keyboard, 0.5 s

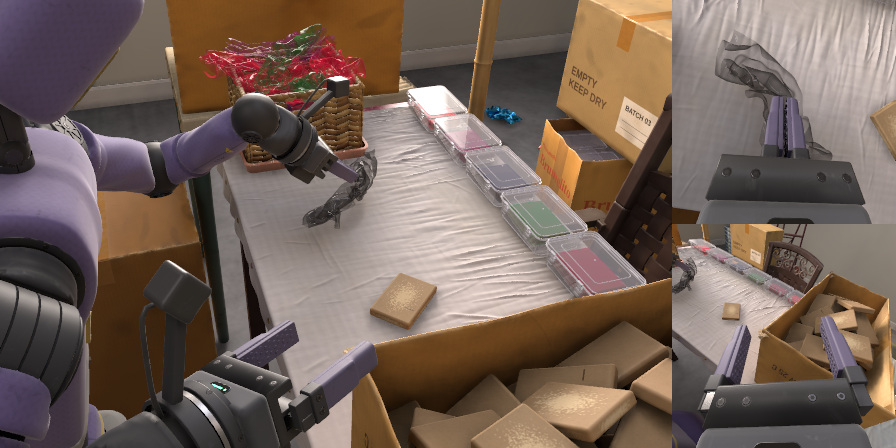R -12 343 323, 67 7 74, 71 -35 -61, 68. L 17 515 837, 69 66 30, 40 0 -92, 2. Camera 605, 0 59 81, 100 0 0

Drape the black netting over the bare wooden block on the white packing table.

L> d6 r13 s14 z4
